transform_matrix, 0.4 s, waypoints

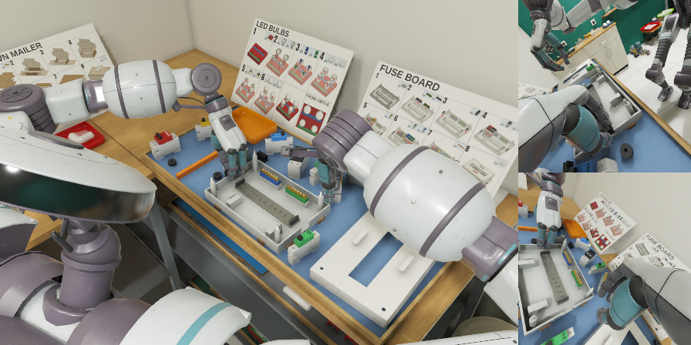R 643 -182 161, 0 0 -100, 97 26 0, 21, tips 21 37 153, 34 78 155, 9 79 154. L 712 128 60, -1 2 -100, 41 91 1, 7, tips 22 -43 153, 33 -71 154, 9 -68 154. Camera -44 -398 824, 66 38 -65, 46 -89 -6
right matrix: -0.256 0.967 -0.003 0.643 0.967 0.256 0.002 -0.182 0.003 -0.002 -1.000 0.161; gripper: 0.021; thumb: 0.021 0.037 0.153; index: 0.034 0.078 0.155; middle: 0.009 0.079 0.154
left matrix: -0.911 0.411 -0.011 0.712 0.411 0.911 0.018 0.128 0.017 0.012 -1.000 0.060; gripper: 0.007; thumb: 0.022 -0.043 0.153; index: 0.033 -0.071 0.154; middle: 0.009 -0.068 0.154

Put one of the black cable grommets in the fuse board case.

right matrix: -0.257 0.967 -0.004 0.643 0.967 0.257 0.002 -0.182 0.003 -0.003 -1.000 0.160; thumb: 0.021 0.038 0.153
left matrix: -0.911 0.411 -0.013 0.713 0.411 0.911 0.020 0.128 0.020 0.012 -1.000 0.055; gripper: 0.000; thumb: 0.024 -0.058 0.148; index: 0.032 -0.064 0.151; middle: 0.008 -0.060 0.150
